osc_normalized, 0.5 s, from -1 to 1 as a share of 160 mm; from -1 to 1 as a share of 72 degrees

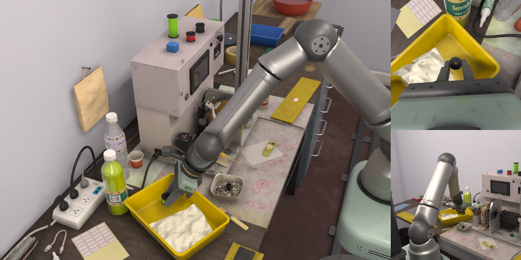R 596 291 50, 47 25 -85, 47 -88 0, 29. Camera 156 1010 923, 35 -72 -60, -90 -43 -2

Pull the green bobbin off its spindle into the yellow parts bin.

[0.023, 0.014, -0.149, 0.000, 0.000, 0.000, 1.00]
